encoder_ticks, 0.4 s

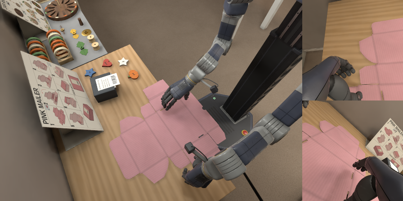R joints -61 2 31 110 -23 -73 28, 447 -68 56, 13 -3 -99, 99 1 13, 96, tips 15 -12 123, 21 104 125, 4 106 126, -13 107 122, -28 104 102. L joints 13 40 -9 73 15 -98 30, 561 204 84, -31 -42 -86, -82 -34 46, 49, tips 15 -14 124, 21 -78 126, 4 -79 126, -12 -80 122, -28 -82 110. Torso joints 598. Base. Camera 728 247 832, -21 -44 -87, -87 50 -5
1355,2071,2402,3299,1781,1222,2363,96,15,-12,123,21,104,125,4,106,126,-13,107,122,-28,104,102,2192,2505,1942,2883,2217,927,2388,49,15,-14,124,21,-78,126,4,-79,126,-12,-80,122,-28,-82,110,598,0,0,2048

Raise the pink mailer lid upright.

1286,2009,2325,3259,1651,1311,2580,96,15,-12,123,21,106,124,4,105,126,-13,107,122,-28,104,102,2202,2574,1991,2742,2280,943,2490,49,15,-15,124,21,-78,126,4,-79,126,-12,-79,122,-28,-82,110,597,0,0,2048
